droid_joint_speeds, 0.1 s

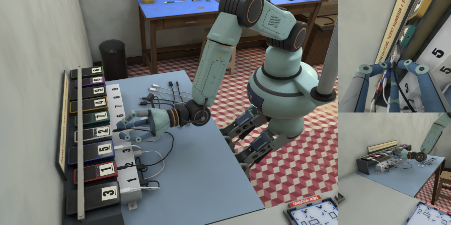R joints -27 46 99 -156 69 -9, 666 257 111, 100 7 0, -1 10 -100, 18, tips 0 -17 147, 15 8 147, -15 9 146. Torso joints 203. Base. Camera 659 833 672, -18 -73 -66, -97 24 0

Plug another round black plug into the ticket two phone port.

[-0.03, -0.03, 0.09, 0.02, 0.06, 0.01, 0.87, 0.000, 0.000, 0.000, 0.000, 0.000, 0.000, 0.000, 0.000, 0.000, 0.000, 0.000, 0.000, 0.00]
